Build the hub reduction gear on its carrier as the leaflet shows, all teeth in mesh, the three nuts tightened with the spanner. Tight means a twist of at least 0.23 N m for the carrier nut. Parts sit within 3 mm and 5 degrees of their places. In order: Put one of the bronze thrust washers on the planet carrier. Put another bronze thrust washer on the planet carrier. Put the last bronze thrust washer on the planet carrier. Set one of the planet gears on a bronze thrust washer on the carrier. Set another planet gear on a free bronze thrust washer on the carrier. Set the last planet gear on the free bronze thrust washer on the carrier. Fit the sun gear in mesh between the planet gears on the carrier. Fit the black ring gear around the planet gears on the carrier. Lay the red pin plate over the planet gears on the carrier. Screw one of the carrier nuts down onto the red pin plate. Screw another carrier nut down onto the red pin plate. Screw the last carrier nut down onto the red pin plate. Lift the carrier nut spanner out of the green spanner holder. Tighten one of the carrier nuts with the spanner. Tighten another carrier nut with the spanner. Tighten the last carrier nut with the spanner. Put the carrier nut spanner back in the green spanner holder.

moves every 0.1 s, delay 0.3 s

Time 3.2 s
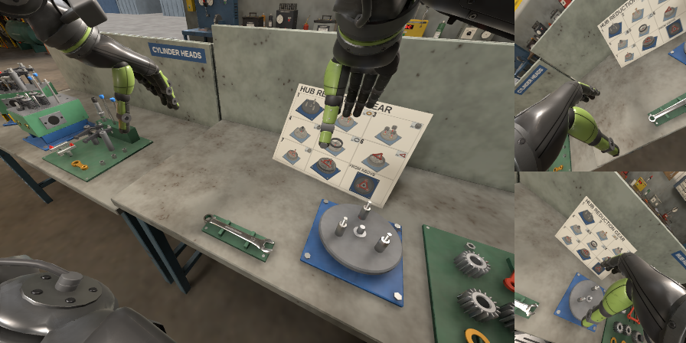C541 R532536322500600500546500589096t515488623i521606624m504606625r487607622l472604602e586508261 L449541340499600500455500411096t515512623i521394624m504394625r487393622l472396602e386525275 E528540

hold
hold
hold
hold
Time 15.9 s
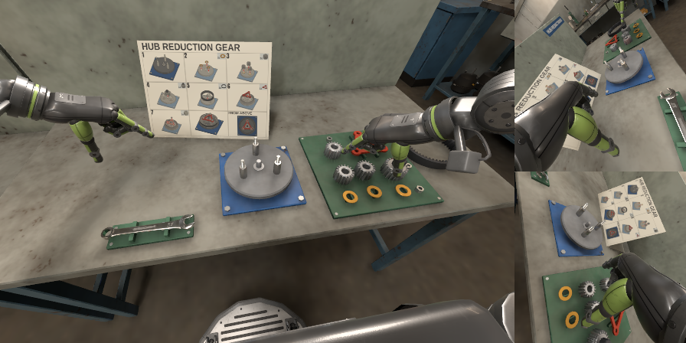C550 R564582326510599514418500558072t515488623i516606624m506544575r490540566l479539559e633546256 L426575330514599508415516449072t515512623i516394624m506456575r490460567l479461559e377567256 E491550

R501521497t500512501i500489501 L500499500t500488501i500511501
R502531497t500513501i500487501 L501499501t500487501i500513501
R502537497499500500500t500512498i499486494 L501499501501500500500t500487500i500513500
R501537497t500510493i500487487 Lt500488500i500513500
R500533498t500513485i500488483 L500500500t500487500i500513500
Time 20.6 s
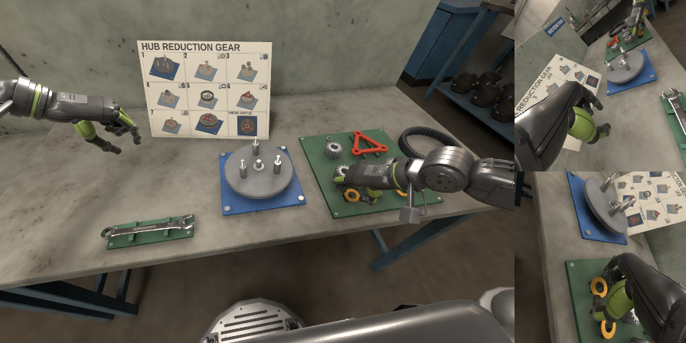C550 R565614325509599513417500556021t517521607i517570608m506544566r490540559l479540553e633547255 L427575331515599509415517450017t515476624i515431625m506456575r490460566l478461560e377568256 E491550

R470468505497500502500
R455477508496500503500
R446485510495500504500e480517558
R442489510495500504500
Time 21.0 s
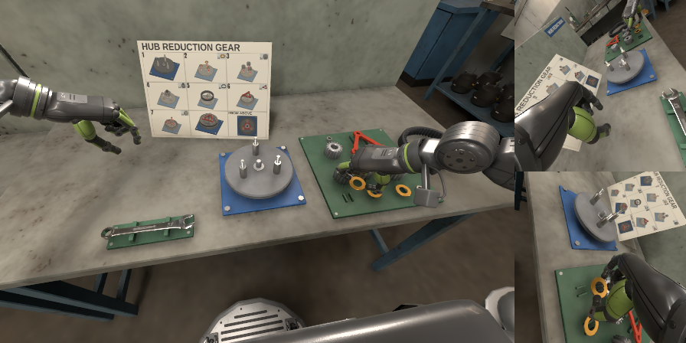C550 R563602325509599513417500556021t517521607i517570608m506544565r490541558l479541552e633547256 L427575331515599509415517450017t515476624i515431625m506456575r490460566l478461560e377568256 E491550

R441490510495500504500
R441491509495500504500
R442490509496500504500e460506550 L500499498
R442490509496500505500
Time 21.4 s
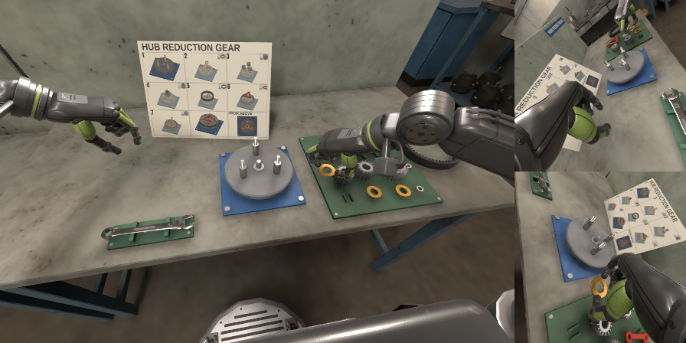C550 R540593329503600505417499556021t517521607i517570608m506544565r490542557l479541552e625554278 L427575331515599509415517450017t515476624i515431625m506456575r490460566l478461560e377568256 E491550

R443490509495500505500
R446493509495500504500
R452497508496500503500
R464504505498500503500
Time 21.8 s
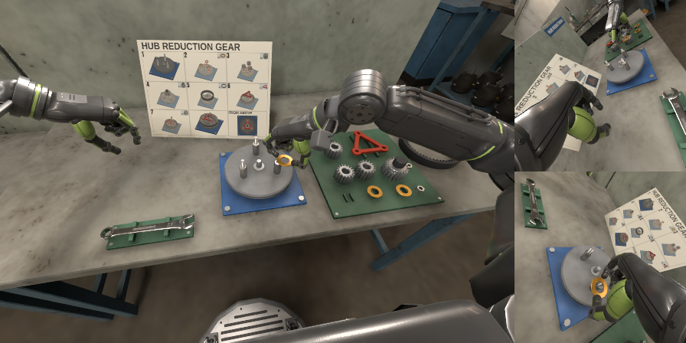C550 R517590332498600499417499556021t517521607i517570608m506544565r490542557l479541552e607557301 L427575331515599508415517450017t515476624i515431625m506456575r490460566l478461560e377568256 E491550

R477508503499501503500
R490506501
R498502500500500501500
hold
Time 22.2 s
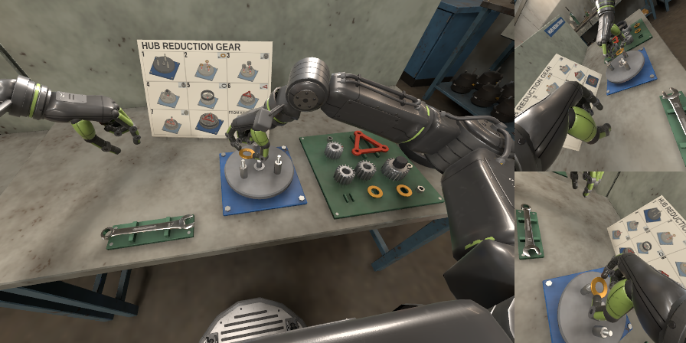C550 R495588336493599491417499556021t517521607i517570608m506544565r490542557l479541552e590559312 L427575331515598509415517450017t515476624i515431625m506456575r490460566l478461560e378567256 E491550

hold
hold
hold
R502499499
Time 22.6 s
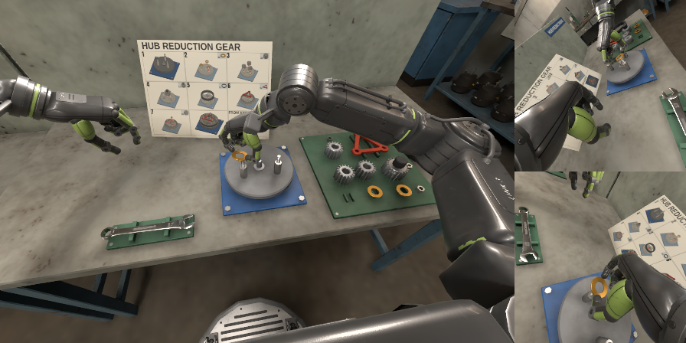C550 R490590337491599490418498557021t517521607i517570608m506544565r490542557l479541552e587560313 L427575331515598509415517450017t515476624i515431625m506456575r490460566l478461560e378567256 E491550

R503499499
hold
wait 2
R503501499500500499500
R505505498500501499500
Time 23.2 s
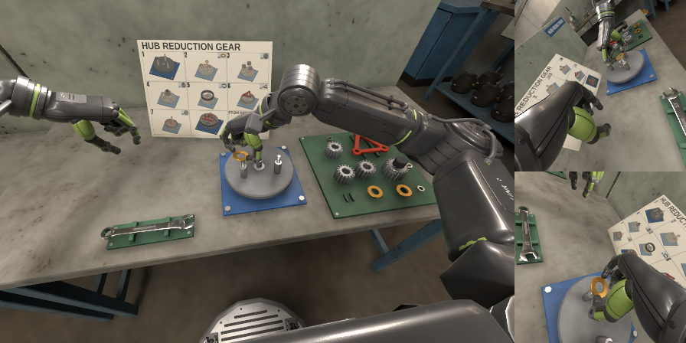C550 R490590337491599490418498557021t517521607i517570608m506544565r490542557l479541552e588561313 L427575331515598509415517450017t515476624i515431625m506456575r490460566l478461560e378567256 E491550

R504516498
R502525499
R500520500
R500510499
R501506499
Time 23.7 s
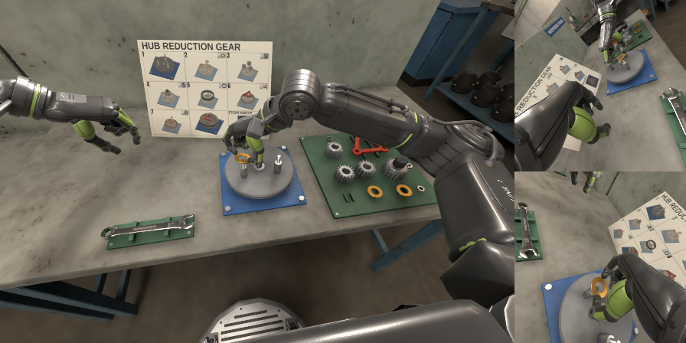C550 R492594336492599490418499557021t517521607i517570608m506544565r490542557l479541552e589562312 L427575331515598509415517450017t515476624i515431625m506456575r490460566l478461560e378567256 E491550

R501506499
R501512499
R501517499
R501516499e501505498
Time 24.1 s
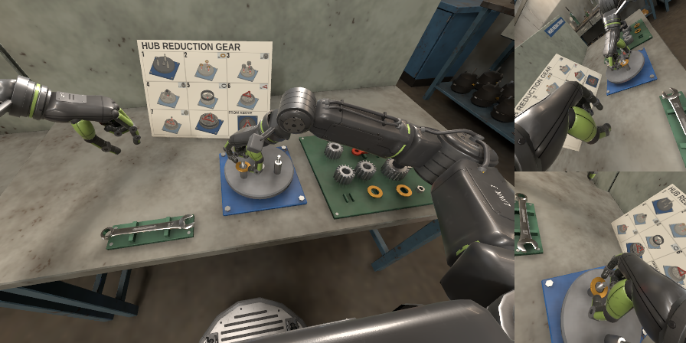C550 R492600336492599490418499557021t517521607i517570608m506544565r490542557l479541552e589566311 L427575331515598509415517450017t515476624i515431625m506456575r490460566l478461560e378567256 E491550

R501511500
R501509499
R501508498
R500504498
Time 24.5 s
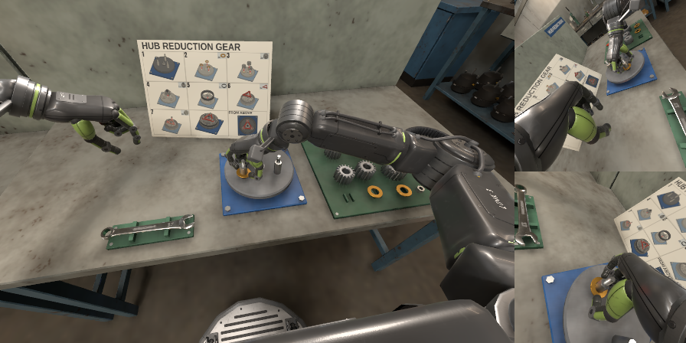C550 R492607336492599490418499557021t517521607i517570608m506544564r490542557l479541552e590568310 L427575331515598509415517450017t515476624i515431625m506456575r490460566l478461560e378567256 E491550

Ri500496500
Rt499504498
Ri500495499r499501500
Rt500502499i501496499
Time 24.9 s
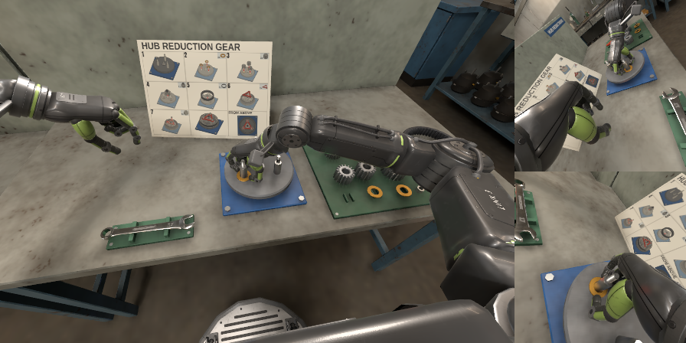C550 R492609336492599490418499557021t517521607i517570608m506544564r490542557l479541552e590569310 L427575331515598509415517450017t515476624i515431625m506456575r490460566l478461560e377568256 E491550

R500499498t500501500i500498500r500501500
R500498498t500499500i500501500r501499500
Rt500496500i500503500
R500495498t499494500i499506499
R500484498t499496500i499507499m500499505r500499504l500499503
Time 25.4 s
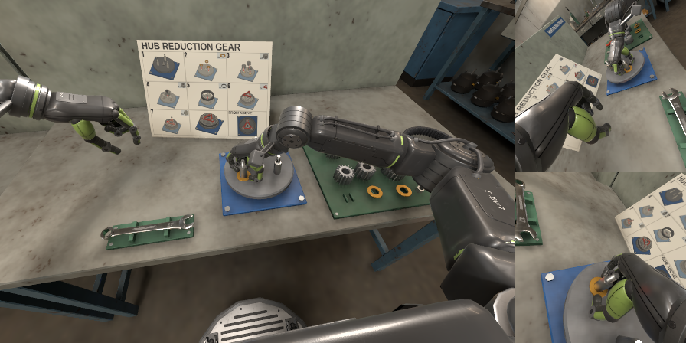C550 R492609336492599490418499557021t517522607i517570609m506544564r490542557l478541552e590569310 L427575331515598509415517450017t515476624i515431625m506456575r490460566l478461560e377568256 E491550

R500471499i499504499m500499506l500499504
R500458499m500500508l500499503
R504453499r499500502l500500502
R517461498502499499500r499500502l500500502
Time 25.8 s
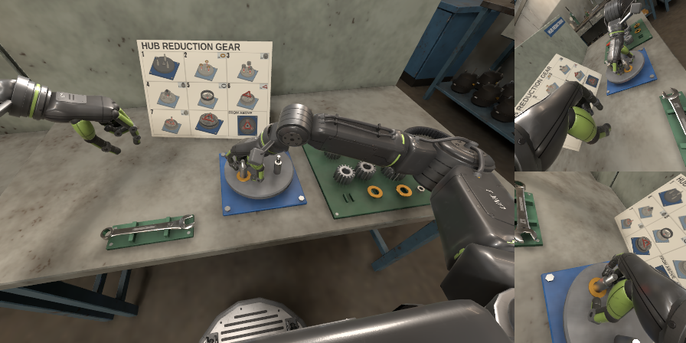C550 R492608336492599490418499557027t516517607i516575608m506544565r491541558l479541552e590568310 L427575331515598509415517450017t515476624i515431625m506456575r490460566l478461560e377567256 E491550

R533475497503498498500t500499500i500501500
R549489495504497498500m500500501r500500502l500500502e539490477
R559500494504497498500r500500502
R563506493504497497500r500500502
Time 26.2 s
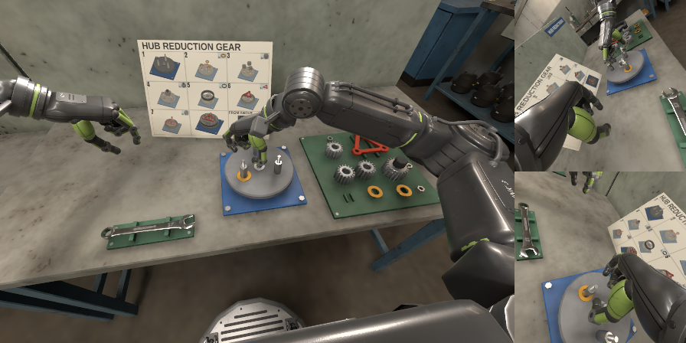C550 R495590336492599491418499557029t516516607i516577608m506544573r490541562l478540557e591560311 L427575331515598509415517450017t515476624i515431625m506456575r490460566l478461560e378567256 E491550

R563507493504496497500r500500502l501500501
R562507494505496497500
R562507494505496497500l501499501
R561507493504496496500
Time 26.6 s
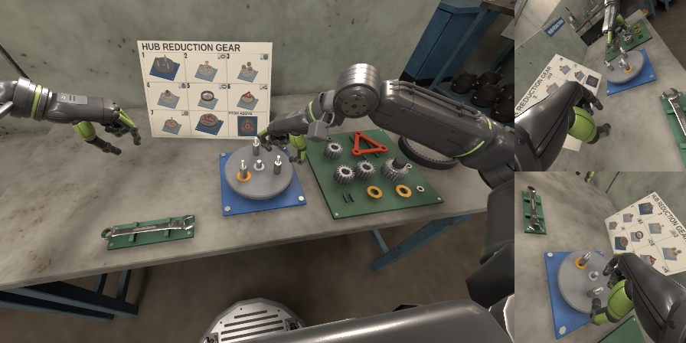C550 R515589335495600497416498554030t516516607i516578608m506544574r490540565l478540558e610558298 L427575331515598509415517450017t515476624i515431625m506456575r490460566l478461560e377568256 E491550

R562507493504497496500
R562507494505497496500
R561507494505496497500
R556510494504496497500
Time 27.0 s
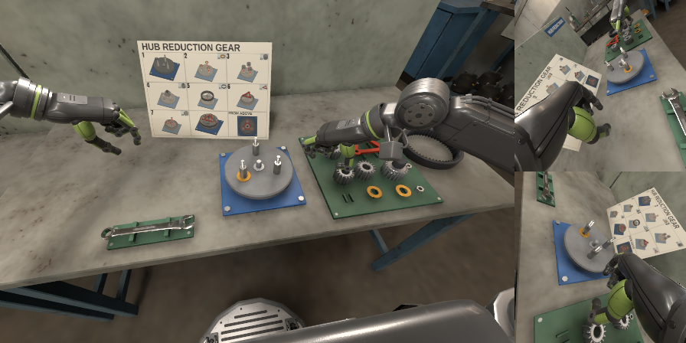C550 R545592333500600505412498548030t516515607i516578608m506544574r490540566l479539560e627554276 L427575331515598509415517450017t515476624i515431625m506456575r490460566l478461560e377568256 E491550

R549514495503497497500e506489468
R535519496502498497500
R522523497502499498500
R511526498
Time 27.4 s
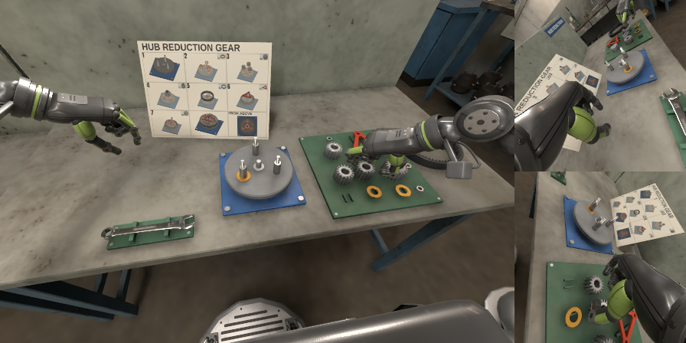C550 R572596331504599512410499544030t516515607i516578608m506544574r490540566l479539560e633546255 L427575331515598509415517450017t515476624i515431625m506456575r490460566l478461560e377568256 E491550

R503524499
R499515499
hold
hold
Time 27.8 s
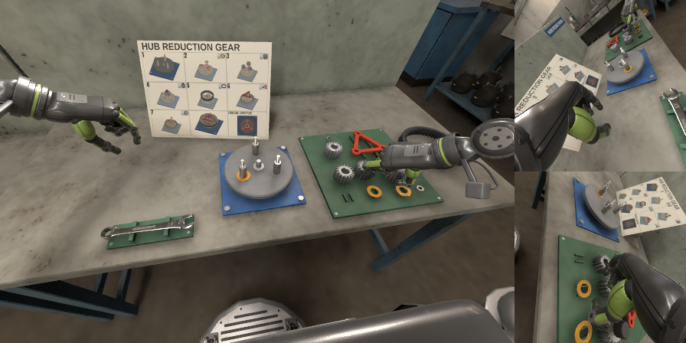C550 R583604330507599515409500542030t516515607i516578608m506544574r490540566l479539560e634544249 L427575331515599509415517450017t515476624i515431625m506456575r490460566l478461560e377568256 E491550

hold
hold
hold
R499499500
R498499500
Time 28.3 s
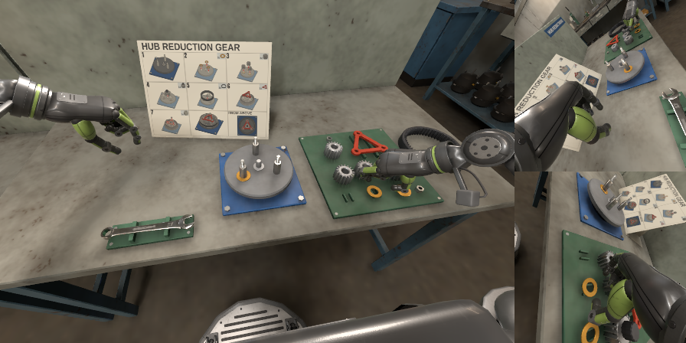C550 R583610330507599515409500542030t516515607i516578608m506544574r490540566l479539560e634544250 L427575331515599509415517450017t515476624i515431625m506456575r490460566l478461560e377568256 E491550

hold
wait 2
R500509499
R499519498
R499520499
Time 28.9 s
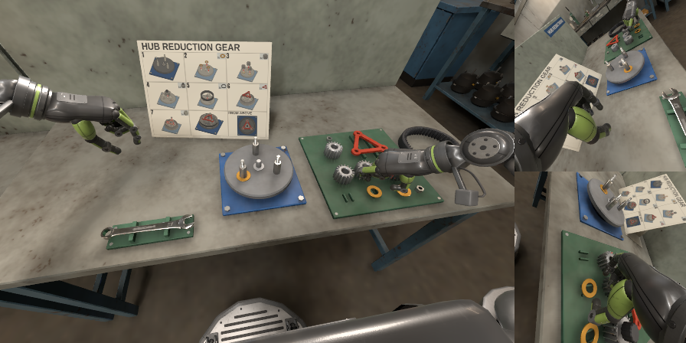C550 R582610330507599515409500542030t516515607i516578608m506544574r490540566l479539560e634544250 L427575331515599509415517450017t515476624i515431625m506456575r490460566l478461560e377568256 E491550

R500514499
R500507499
hold
hold
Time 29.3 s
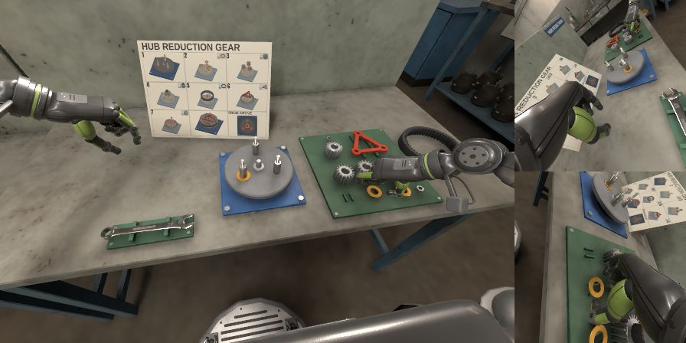C550 R582616330507599515409500542030t516515607i516578608m506544574r490540566l479539560e634545252 L427575331515599509415517450017t515476624i515431625m506456575r490460566l478461560e377568256 E491550

Rt500504499i500495500
Rt501505499
Ri501495500
Rt501504500i501495500
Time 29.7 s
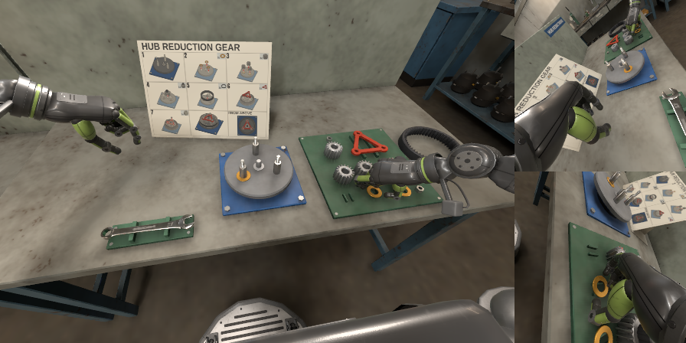C550 R582618330507599515409500542030t516516607i516578608m506544574r490540566l479539560e634545252 L427575331515599509415517450017t515476624i515431625m506456575r490460566l478461560e377568256 E491550

Ri501495500
Rt500499500i500499500
Rt500501500i500498499m500500499r500500499l500500499
Rt500503499i500497498m500500497r500500497l500500497
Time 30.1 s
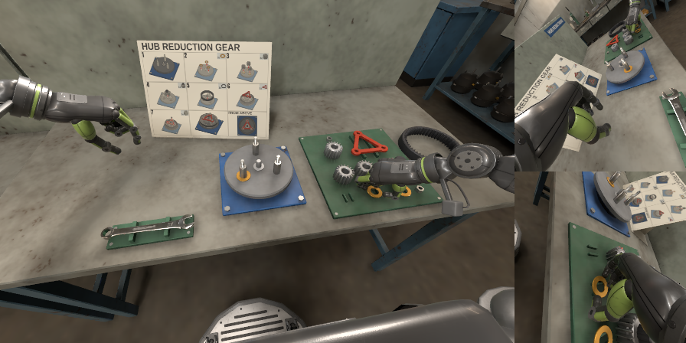C550 R582618330507599515409500542023t517520606i517573608m506544574r490540566l479539560e634545252 L427575331515599509415517450017t515476624i515431625m506456575r490460566l478461560e377568256 E491550

Rl501500497
Rt500504499i501496499m500500497r500500497
Rm500500497r500500497l501501497
Rm501500497
